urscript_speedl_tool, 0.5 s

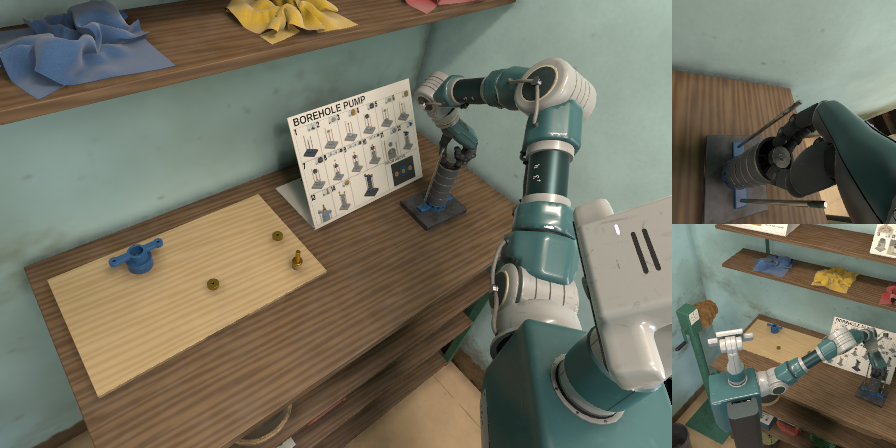R 389 702 935, 0 100 0, 100 0 2, 22, tips 15 28 125, 24 64 126, 6 65 125, -10 40 66, -21 39 59. Base. Camera 886, 8 72 69, 99 -12 0

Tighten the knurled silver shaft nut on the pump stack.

speedl(in_tool([0.000, 0.000, 0.000, 0.00, 0.00, 0.07]), a=5)
rq_move(246)
set_thumb([0.004, 0.051, -0.019])
set_index([-0.004, -0.020, -0.008])
set_middle([-0.002, -0.020, -0.010])
set_ring([0.000, 0.000, -0.008])
set_little([0.001, 0.002, -0.005])
set_base([0.000, 0.000, 0.000])
